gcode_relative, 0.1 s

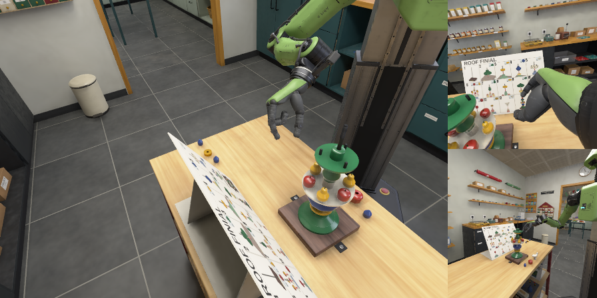R 468 -323 995, 61 25 -75, 45 -89 8, 21, tips 15 22 125, 15 72 126, 7 43 74, -10 40 66. Camera 975 -286 1403, -68 -28 -67, -31 95 -8

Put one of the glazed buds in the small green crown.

G91 G1 X-5.6 Y-18.8 Z-13.2 A-0.1 B1.1 C-0.1 S20.4
